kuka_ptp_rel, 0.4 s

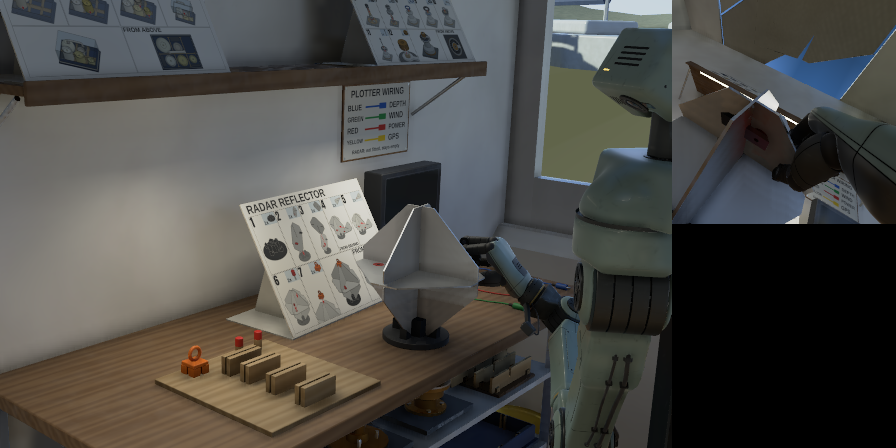R joints 113 29 86 114 -67 -78, 70 -641 159, 78 -62 -12, 14 -3 99, 0, tips 19 41 150, 28 57 146, 6 56 143, -13 45 71. Torso joints 434. Base. Camera 745 990 651, -25 -94 -23, -97 25 2

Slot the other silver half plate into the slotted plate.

PTP_REL {A1 0.00, A2 0.03, A3 -0.09, A4 0.01, A5 -0.01, A6 -0.03}
GRIP(27.1)
SET_thumb({thumb_x 3.7, thumb_y -54.0, thumb_z 15.4})
SET_index({index_x 2.0, index_y 27.6, index_z 11.0})
SET_middle({middle_x -2.9, middle_y 27.2, middle_z 15.8})
